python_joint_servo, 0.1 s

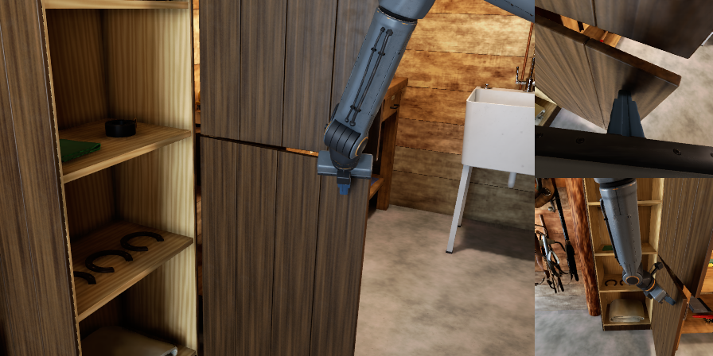R joints -21 58 100 -106 36 151, 715 108 839, 62 -36 -69, -51 -86 0, 0. Torso joints 739. Camera -436 739 1306, 89 -32 -32, -33 -94 3
arm.servo_j([-0.371, 1.016, 1.752, -1.854, 0.626, 2.638])
arm.gripper.move(0.000)
torso.move(0.739)

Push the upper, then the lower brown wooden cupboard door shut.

arm.servo_j([-0.333, 1.025, 1.727, -1.869, 0.612, 2.618])
